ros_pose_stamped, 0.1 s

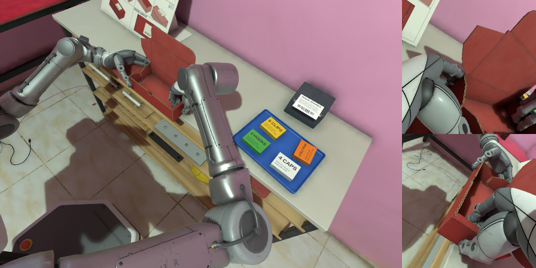R 620 -51 788, 2 0 -100, 0 100 0, 9, tips 18 44 134, 25 69 134, 6 69 134, -11 47 59. L 623 151 802, -1 -96 -27, -100 0 4, 103, tips 9 7 133, 24 -113 134, 7 -111 135, -11 -112 131. Base. Camera 280 -366 1372, 45 30 -84, 66 -75 9
right_pose: {position: {x: 0.6199, y: -0.0507, z: 0.7883}, orientation: {x: -0.001, y: 1.000, z: 0.001, w: 0.008}}
right_gripper: {position: 0.0091}
right_thumb: {thumb_x: 0.0175, thumb_y: 0.0439, thumb_z: 0.1336}
right_index: {index_x: 0.0249, index_y: 0.0694, index_z: 0.1341}
right_middle: {middle_x: 0.0062, middle_y: 0.0692, middle_z: 0.1336}
right_ring: {ring_x: -0.0111, ring_y: 0.0471, ring_z: 0.0593}
left_pose: {position: {x: 0.6225, y: 0.1510, z: 0.8022}, orientation: {x: 0.574, y: -0.554, z: 0.414, w: 0.438}}
left_gripper: {position: 0.1031}
left_thumb: {thumb_x: 0.0092, thumb_y: 0.0070, thumb_z: 0.1334}
left_index: {index_x: 0.0243, index_y: -0.1133, index_z: 0.1339}
left_middle: {middle_x: 0.0067, middle_y: -0.1113, middle_z: 0.1349}
left_ring: {ring_x: -0.0112, ring_y: -0.1123, ring_z: 0.1312}
base: {forward: 0.0000, left: 0.0000, turn_left: 0.000}

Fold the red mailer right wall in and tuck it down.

right_pose: {position: {x: 0.6180, y: -0.0500, z: 0.7702}, orientation: {x: 0.001, y: 1.000, z: 0.002, w: -0.001}}
right_gripper: {position: 0.0003}
right_thumb: {thumb_x: 0.0185, thumb_y: 0.0592, thumb_z: 0.1277}
right_index: {index_x: 0.0254, index_y: 0.0688, index_z: 0.1334}
right_middle: {middle_x: 0.0061, middle_y: 0.0673, middle_z: 0.1329}
right_ring: {ring_x: -0.0111, ring_y: 0.0464, ring_z: 0.0608}
left_pose: {position: {x: 0.6221, y: 0.1499, z: 0.8011}, orientation: {x: 0.573, y: -0.555, z: 0.412, w: 0.440}}
left_gripper: {position: 0.0884}
left_thumb: {thumb_x: 0.0064, thumb_y: -0.0054, thumb_z: 0.1351}
left_index: {index_x: 0.0238, index_y: -0.1045, index_z: 0.1363}
left_middle: {middle_x: 0.0068, middle_y: -0.1065, middle_z: 0.1352}
left_ring: {ring_x: -0.0111, ring_y: -0.1086, ring_z: 0.1321}
